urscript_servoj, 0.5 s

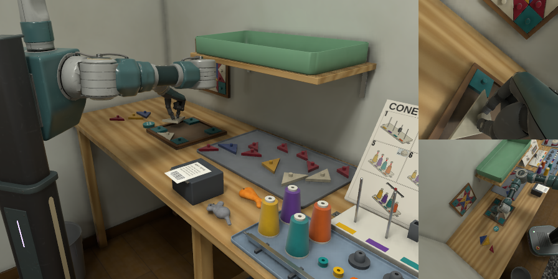R joints 82 36 -95 96 45 -87 102, 619 -146 62, 1 0 -100, 80 -60 1, 1, tips 15 34 125, 16 57 126, 6 45 63, -10 42 56, -22 42 51. Torso joints 653. Base. Camera -732 -727 558, 88 28 -39, 29 -96 -3
servoj([1.4387, 0.6365, -1.6636, 1.6798, 0.7862, -1.5265, 1.7775])
rq_move(251)
set_thumb([0.015, 0.034, 0.125])
set_index([0.016, 0.057, 0.126])
set_middle([0.006, 0.045, 0.063])
set_ring([-0.010, 0.042, 0.056])
set_little([-0.022, 0.042, 0.051])
set_torso([0.653])
set_base([0.000, 0.000, 0.0000])

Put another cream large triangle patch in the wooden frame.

servoj([1.4050, 0.5847, -1.6741, 1.6185, 0.7608, -1.5713, 1.8408])
rq_move(255)
set_thumb([0.017, 0.045, 0.122])
set_index([0.018, 0.045, 0.122])
set_ring([-0.011, 0.042, 0.057])
set_little([-0.021, 0.041, 0.051])
set_base([0.000, 0.000, 0.0001])
